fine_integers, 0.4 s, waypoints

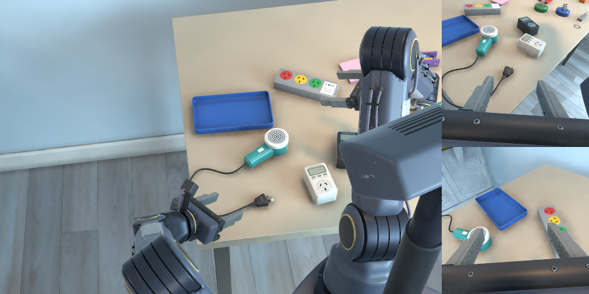R 297 -588 164, 90 0 -43, -2 -100 -3, 92. L 374 -170 154, -24 -82 -51, -97 25 4, 62. Camera -32 503 1373, 32 -53 -79, -88 -48 -4
29744,-58798,16396,-26445,474,-16654,9200,37418,-16996,15430,13646,-17249,7229,6199

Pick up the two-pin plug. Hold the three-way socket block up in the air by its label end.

35966,-68395,8797,-27644,-1045,-14110,9200,36246,-28486,7385,11010,-22177,4168,5699
